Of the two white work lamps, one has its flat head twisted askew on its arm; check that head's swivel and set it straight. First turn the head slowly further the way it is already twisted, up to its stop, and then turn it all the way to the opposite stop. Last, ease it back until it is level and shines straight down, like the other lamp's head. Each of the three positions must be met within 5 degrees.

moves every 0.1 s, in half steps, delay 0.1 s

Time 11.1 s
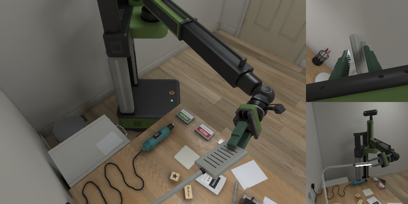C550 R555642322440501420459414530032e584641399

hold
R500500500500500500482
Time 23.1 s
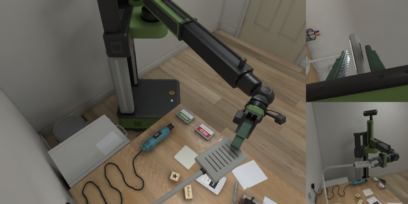C550 R555641322440500420499400500047e583641398

R519500520
R528500531500500500530
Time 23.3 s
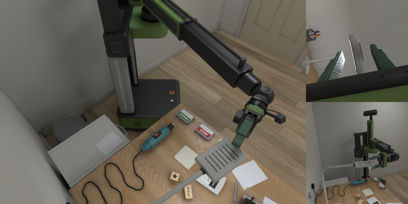C550 R555641323441500420499400500069e584641399

R538500547
R544500557500500500520
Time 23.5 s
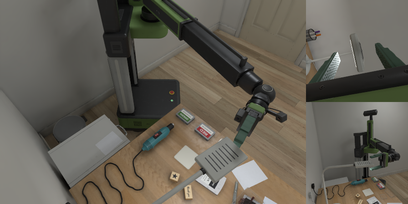C550 R557641325441500420499400500090e585641401

R550500565
R550500568
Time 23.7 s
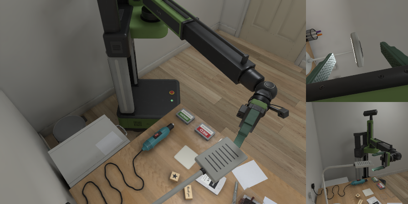C550 R560641329441500419499400500110e588641405

R547500565
R540498558501500502500
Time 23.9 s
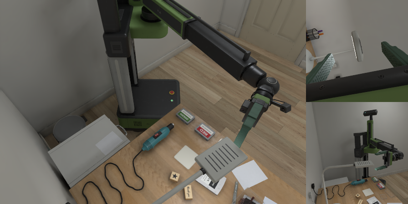C550 R565641335441500419499400500110e592641410

R530498543
R520498530
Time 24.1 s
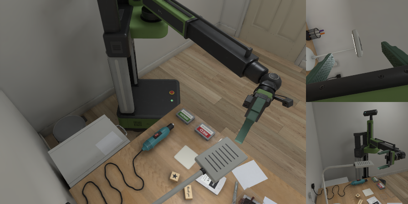C550 R568641340441500419499400500110e595641415

R511500517
hold
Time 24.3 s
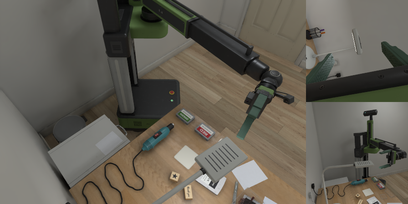C550 R570641343441500419500400500110e596641418

hold
hold
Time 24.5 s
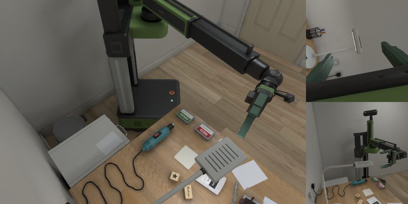C550 R571641344441500419500400500110e597641419

hold
hold
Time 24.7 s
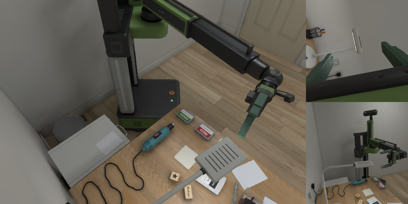C550 R571641344441500419500400500110e597641419

hold
hold
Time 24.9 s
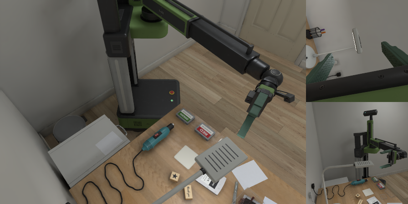C550 R571641344441500419500400500110e597641419

hold
hold
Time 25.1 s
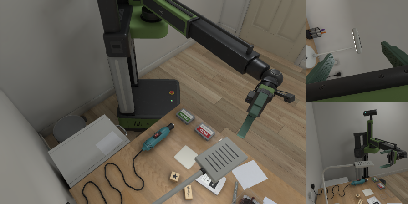C550 R571641344441500419500400500110e597641419

hold
hold
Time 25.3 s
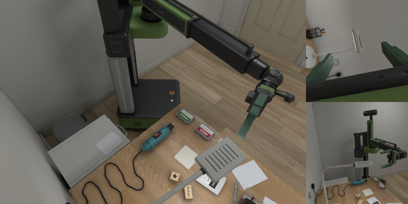C550 R571641344441500419500400500110e597641419

done
